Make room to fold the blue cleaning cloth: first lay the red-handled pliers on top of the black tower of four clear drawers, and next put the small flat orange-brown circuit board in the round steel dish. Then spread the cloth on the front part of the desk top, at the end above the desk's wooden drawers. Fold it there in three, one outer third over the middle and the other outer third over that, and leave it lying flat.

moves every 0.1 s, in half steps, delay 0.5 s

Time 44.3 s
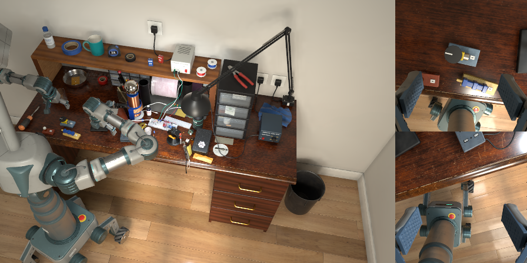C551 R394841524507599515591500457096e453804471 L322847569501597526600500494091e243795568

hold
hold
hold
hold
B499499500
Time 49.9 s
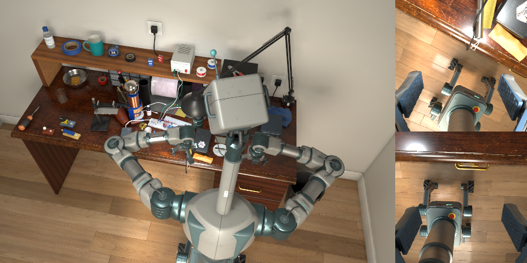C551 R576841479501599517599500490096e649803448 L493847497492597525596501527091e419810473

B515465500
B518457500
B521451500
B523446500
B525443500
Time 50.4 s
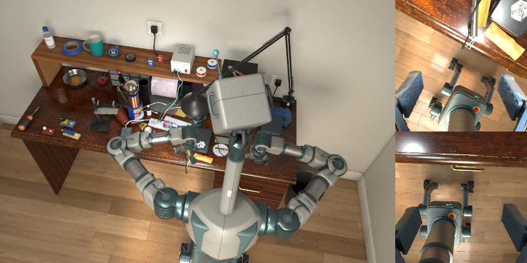C551 R579841480502599517600499490096e654803449 L496848498493597525596500527091e424810473

B526441500
B526440500
B525440500
B524443500
B523447500
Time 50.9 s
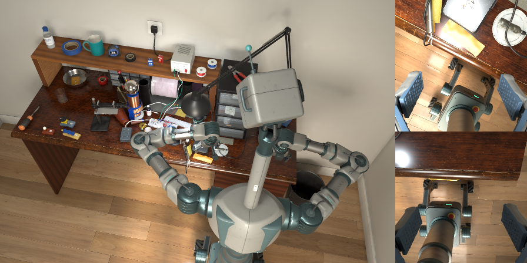C551 R603841485502599517599500490096e682804454 L520847503493597525596500527091e452810481

B521452500
B518459500
B514467500
B510476499
B506485499
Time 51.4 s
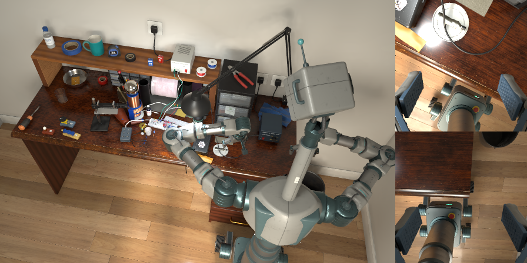C551 R638841493502599517599500490096e715803463 L555847511492597525596500527091e485810488

hold
hold
hold
hold
hold
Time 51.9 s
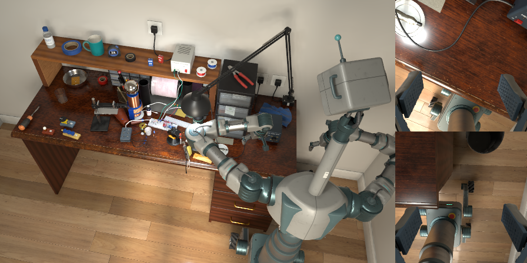C551 R664841499501599517599501490096e737803469 L581847517492596525596501527091e507810493

hold
hold
hold
hold
hold
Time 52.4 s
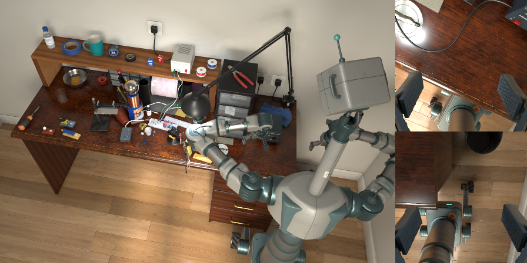C551 R664841499502599517599500490096e738803469 L581847518493597525596500527091e508810493

R490498516 L494498501502520499500
R478498537502498499494 L488496503503540496500
R464498559504498500500 L485496505503548496500
R453498573506498499490 L485498505503548496500
R449500584506498499500 L484498503503548496500
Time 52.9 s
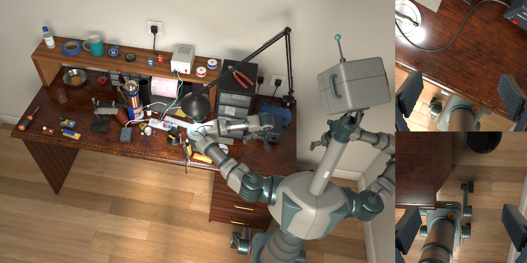C551 R665841499502599517599500490096e739803469 L582847518493597525596500527091e509810493

R447500589507496501495 L484496503503548496500
R451502592507496501500 L486496504504548498500
R456506594509496500500 L488496503504546498500
R466512591510496502500e445506528 L488496503503546496500
R478518588511494504500e458508520 L488496503503548496500e479496470
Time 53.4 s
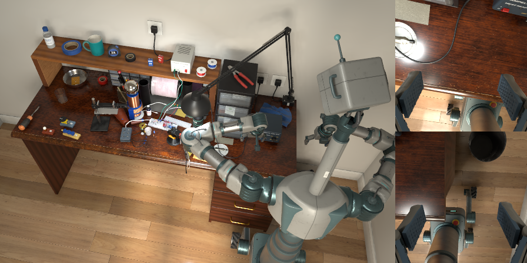C551 R658842512502598519600500491086e730804476 L579847519503596527600498494091e501811486

R487524586512492506500e467516514 L488496503504548498500
R495526582512492507500e470520512 L487494502504548498500
R500530580512492507500 L485498501503548496500
R500528575512492506500 L486496504503548496500
R501524559509494505500 L486496504504546498500
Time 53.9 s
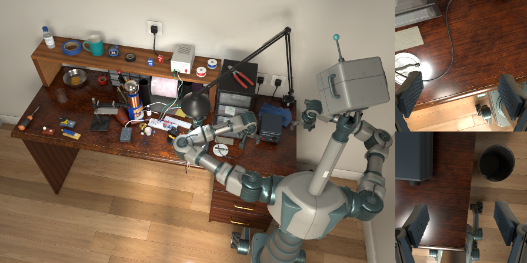C551 R645844537501597524600500494081e713804486 L575847521517595525587497451091e493812477

R503514543506496504500 L487496502504546498500
R503504521 L487496502503548496500
R502500504 L486496502503548496500
R501498497503500501500 L486496502504548498500
L487496502504548498500
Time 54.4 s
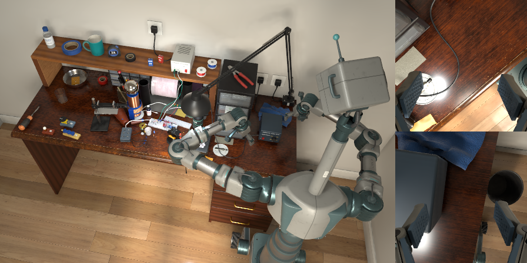C551 R642852560494595531600505502081e704809489 L570847522529594516556497417091e489811470

L487496502504548498500
L487498502504544498500
L493498499504526498500
L499496498502508499500
L501496497
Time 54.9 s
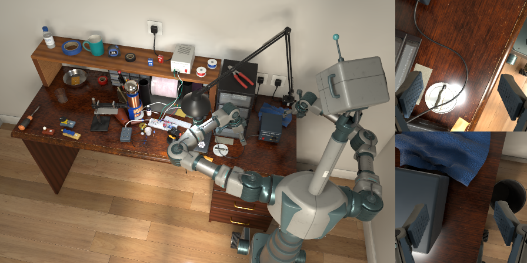C551 R642855566492594534600507504081e702811490 L566847523536593503514498401091e488811469

hold
hold
hold
R503496496 L504496498
R505496496 L505496497
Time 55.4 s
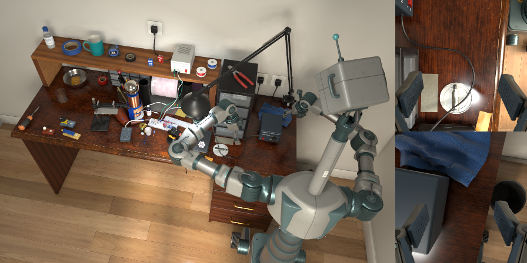C551 R642855566492594534600507504081e702811490 L563847524537593494484500401091e489812470

hold
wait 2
R507512510503504501486
R512532525506510499464
R514548538509516500500
R514554544509518500464
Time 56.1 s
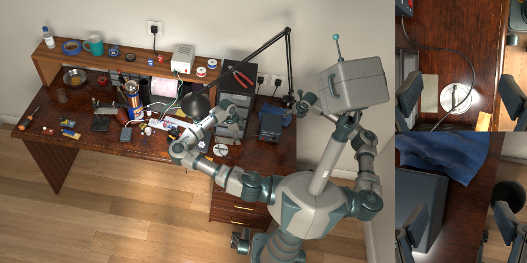C551 R643855566492594534600507504080e703811490 L564847524537593494484500401091e489812471

R514552538509518500500
R511546528509514500500e472518507
R506538517506508499500e477518502
R502532510e477518502
R500532504
